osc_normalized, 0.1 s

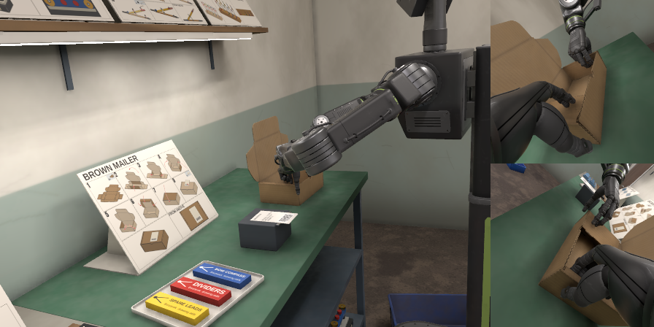R 500 -107 45, 1 -1 -100, 2 100 -1, 4, tips 11 26 105, 18 42 102, 4 44 101, -9 37 46, -19 35 43. L 469 109 69, 3 -26 -97, -60 77 -22, 64, tips 13 -3 105, 20 -79 107, 6 -80 105, -8 -33 55, -18 -32 50. Base. Camera -210 1387 517, 55 -80 -24, -83 -54 -9

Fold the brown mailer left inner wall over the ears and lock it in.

[0.000, 0.000, 0.000, 0.000, 0.000, 0.000, 1.00, 0.000, 0.000, 0.000, 0.000, 0.000, 0.000, 0.000, 0.000, 0.000, 0.000, 0.000, 0.000, 0.000, 0.000, 0.000, 0.018, -0.008, -0.004, -0.009, -0.002, -0.121, -0.40, 0.000, -0.008, 0.001, 0.000, 0.015, 0.002, -0.004, 0.010, -0.003, 0.000, 0.000, 0.000, 0.000, 0.000, 0.000, 0.000, 0.000, 0.000]
